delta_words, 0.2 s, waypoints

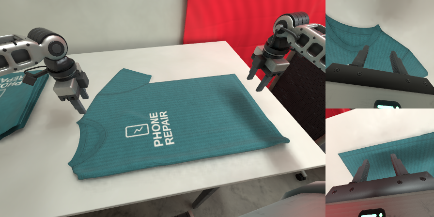R 351 392 458, 0 100 2, 17 2 -99, 56. L -267 392 353, 0 100 2, -17 -2 99, 56. Base. Head -16 50. Camera 1275, 0 77 64, 100 0 0

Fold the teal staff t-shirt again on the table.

R left 4 down 13 away 24 tipnear 1 L left 4 down 12 away 23 tipaway 0 B500500500
